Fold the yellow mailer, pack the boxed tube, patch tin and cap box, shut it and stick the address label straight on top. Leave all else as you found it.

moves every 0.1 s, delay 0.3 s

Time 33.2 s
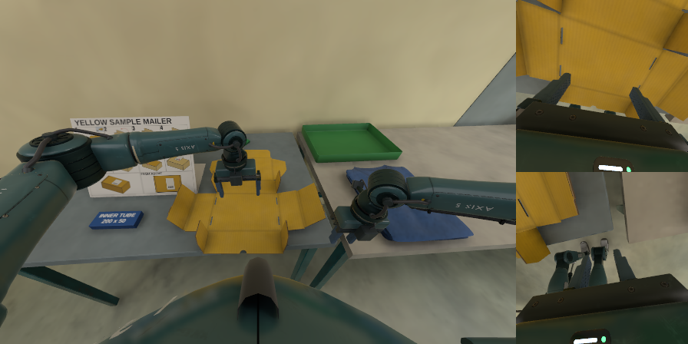C543 R558617309490599500599510505037e626540275 L487612346502600500600498505108e418545311 E500543

R461513497500500495500 L513537502501500500500
R460512499501500495500 L504525501501500500500
R472507500 L500512501
hold
hold
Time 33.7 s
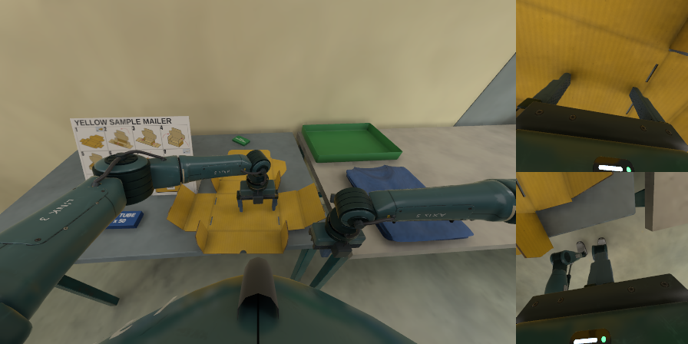C543 R543623303499600500600501505000e616544288 L499633347500600500600500505108e436557313 E500543

hold
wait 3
R500500502
hold
hold
hold
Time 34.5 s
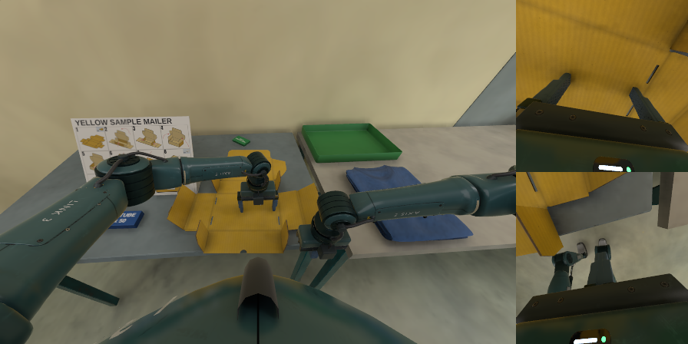C543 R539625303500600500600500505000e610546296 L499634348500600500600500505108e437558313 E500543

R516487510503502510511 L495483500500502500497
R531472520506504521521 L489460500500504499500
R538466526508505527500 L475452501503503496497
R534469531509504527517 L459463499504501494500
R525479544509504524500 L447474500505500491497
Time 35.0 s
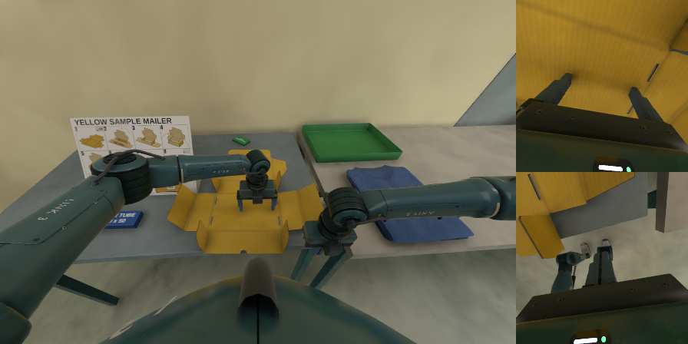C543 R543621305491600503600509503007e614545291 L498629347500600500600500503105e436557312 E500543

R516489554508504522506 L444478501506500490500
R510497559507504521500 L444480500506499491497
R506500559506503519500e494506517 L444480500506499491500
R496508549504502513500e488510528 L444482499505499490497
R484517537502501508500e485513531 L443485500505499489500
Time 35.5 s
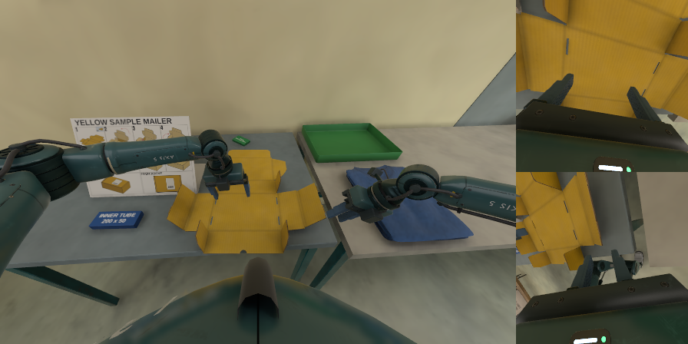C543 R557609328450584520586551500034e631541262 L475612347514599510599486500096e407548306 E500543

R476525519e485515527 L442492500505499487497
R474529506e486512523 L442498500505498485500
R473530499 L443504499505498484497
R475527499 L447509500505498484500
R484518499 L462521501503499487497
